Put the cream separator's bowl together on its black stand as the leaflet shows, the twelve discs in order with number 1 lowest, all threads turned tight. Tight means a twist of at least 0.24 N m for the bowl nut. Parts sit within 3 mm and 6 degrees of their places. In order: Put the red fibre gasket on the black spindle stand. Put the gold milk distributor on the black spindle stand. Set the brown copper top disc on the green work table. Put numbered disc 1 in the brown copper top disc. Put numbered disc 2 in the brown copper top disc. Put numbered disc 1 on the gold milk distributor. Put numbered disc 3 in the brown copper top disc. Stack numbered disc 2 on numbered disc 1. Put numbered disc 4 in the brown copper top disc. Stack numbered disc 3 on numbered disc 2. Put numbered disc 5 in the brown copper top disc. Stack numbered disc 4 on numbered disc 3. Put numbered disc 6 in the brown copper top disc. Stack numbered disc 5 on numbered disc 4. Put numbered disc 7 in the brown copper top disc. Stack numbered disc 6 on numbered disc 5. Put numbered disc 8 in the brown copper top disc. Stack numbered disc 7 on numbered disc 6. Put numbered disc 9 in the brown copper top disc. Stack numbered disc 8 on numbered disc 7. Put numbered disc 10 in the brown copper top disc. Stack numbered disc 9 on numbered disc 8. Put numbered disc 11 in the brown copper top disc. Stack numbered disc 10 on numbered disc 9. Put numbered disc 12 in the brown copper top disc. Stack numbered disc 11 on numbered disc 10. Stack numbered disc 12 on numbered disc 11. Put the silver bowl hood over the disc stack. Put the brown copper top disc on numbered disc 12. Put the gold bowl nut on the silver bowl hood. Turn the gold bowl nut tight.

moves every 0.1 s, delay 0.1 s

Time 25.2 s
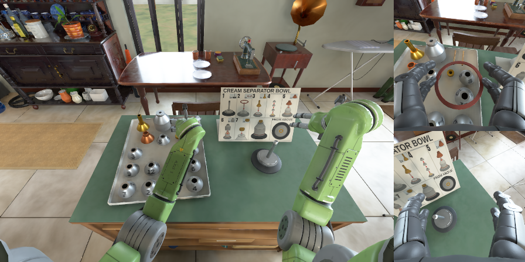C545 R617607355536571560585501448126t518426647i518574647m482574647r482426647e566617270 L493628390490557582599500512090t518553646i518447646m482446646r482554646e467620274

R538512465500510499500 L555496488499512500500m500535497
R529514472500508500500 L555496488500512499500
R517515483500505500500 L554497487500512499500
R507511492 L554496488500512500500r500465496
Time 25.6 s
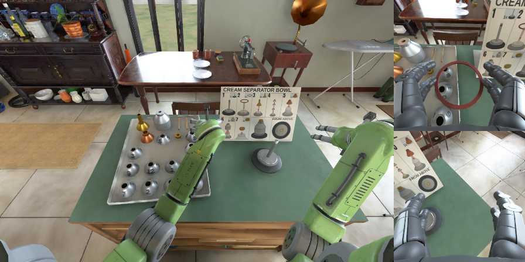C545 R631612343543571556578502437126t518426647i518574647m482574647r482426647e567620264 L516626385503557582600500496090t518553646i518447646m482446646r482554646e473618274

R501505497499501499500 L554497488500512500500m500536496
R499500499 L555497488500512499500
L555497488500512499500
L555496487500512499500
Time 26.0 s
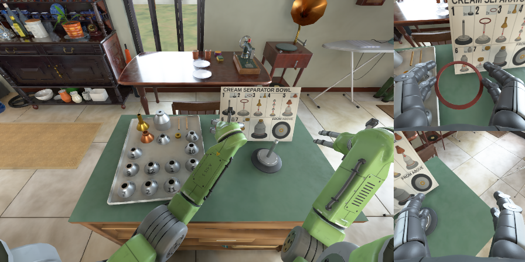C545 R632614342545571555577500436126t518426647i518574647m482574647r482426647e567621263 L540625380517557580598500480090t518553646i518447646m482446646r482554646e482614276

L554496487500512500500r500464496
L555496487500512500500m500537496
L554497488500512499500
L550499489500514499500
